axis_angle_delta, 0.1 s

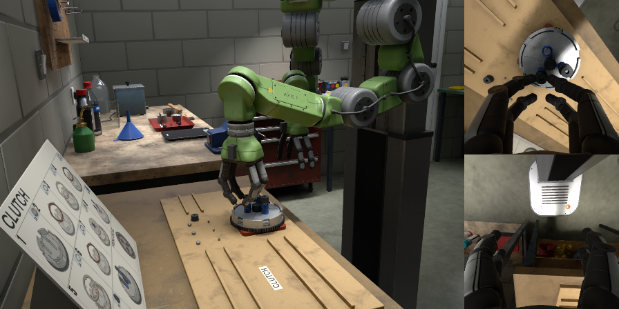R 149 -121 56, 0 0 -100, 0 100 0, 126, tips 18 -74 147, 18 74 147, -18 74 147, -18 -74 147. L 476 192 92, 0 0 -100, -59 81 0, 17, tips 19 16 146, 18 -17 147, -18 -15 146, -18 15 146. Base. Camera 819 993 430, -36 -90 -26, -92 38 -4

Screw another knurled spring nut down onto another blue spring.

right position: 0.0 0.0 0.0; rotation: 0.36 -0.93 -0.01 0.1
left position: -0.6 0.5 0.0; rotation: 0.00 0.00 1.00 27.1; gripper: 1.4; thumb: 0.0 -0.2 0.0; index: 0.0 0.2 -0.1; middle: 0.0 0.4 0.0; ring: 0.0 -0.3 0.0
base: 0.0 0.0 0.0
